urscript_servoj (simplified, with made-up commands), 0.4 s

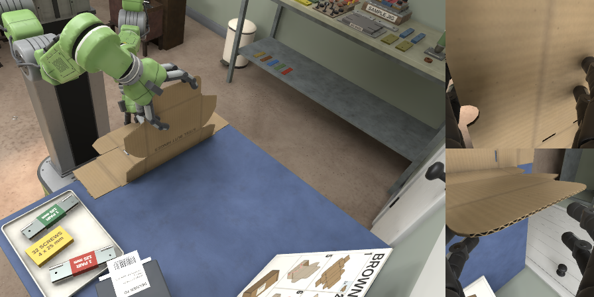R joints 1 19 37 72 108 -148 -5, 582 -32 228, 9 68 -73, -5 73 68, 99, tips 18 -57 147, 18 58 146, -18 58 147, -18 -58 146. L joints -41 -20 27 99 12 -100 -111, 433 -6 -22, 49 -1 -87, 87 -2 49, 126, tips 19 74 147, 18 -74 146, -18 -74 147, -18 73 147. Torso joints 733. Base. Camera 1033 -434 700, -41 58 -71, 71 69 16
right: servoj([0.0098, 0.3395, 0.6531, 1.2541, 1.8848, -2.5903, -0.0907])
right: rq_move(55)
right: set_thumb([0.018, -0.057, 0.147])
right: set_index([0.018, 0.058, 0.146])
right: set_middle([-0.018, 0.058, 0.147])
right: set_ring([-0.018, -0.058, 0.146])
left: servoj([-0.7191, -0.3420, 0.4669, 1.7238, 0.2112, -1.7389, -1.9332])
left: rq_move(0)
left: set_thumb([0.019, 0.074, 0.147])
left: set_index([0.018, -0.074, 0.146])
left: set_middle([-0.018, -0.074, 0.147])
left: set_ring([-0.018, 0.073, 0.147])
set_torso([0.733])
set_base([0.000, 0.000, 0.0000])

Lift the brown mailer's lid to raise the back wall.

right: servoj([-0.0159, 0.0947, 0.7295, 1.3457, 1.9202, -2.6408, -0.0058])
right: set_index([0.018, 0.058, 0.147])
right: set_middle([-0.018, 0.058, 0.146])
left: servoj([-0.7084, -0.3331, 0.4684, 1.7079, 0.2381, -1.7569, -1.9394])
left: rq_move(20)
left: set_thumb([0.018, 0.066, 0.149])
left: set_middle([-0.018, -0.075, 0.147])
left: set_ring([-0.018, 0.066, 0.150])
set_base([0.000, 0.000, 0.0001])
